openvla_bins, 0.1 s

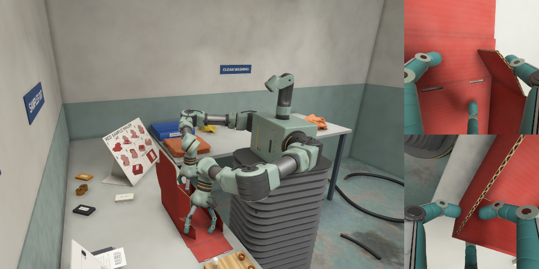R -69 278 1209, -6 95 31, -89 8 -44, 29, tips 0 -26 133, 19 9 131, -19 10 131. L -29 369 983, -23 97 -3, -45 -14 -88, 110, tips 0 64 147, 57 -26 145, -56 -29 146. Base. Camera 701, 2 -94 -33

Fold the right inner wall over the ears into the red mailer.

128 129 129 128 117 125 22 128 126 129 131 129 130 125 130 130 128 128 128 128 128 128 199 128 128 128 128 128 128 128 128 128 128 128 128
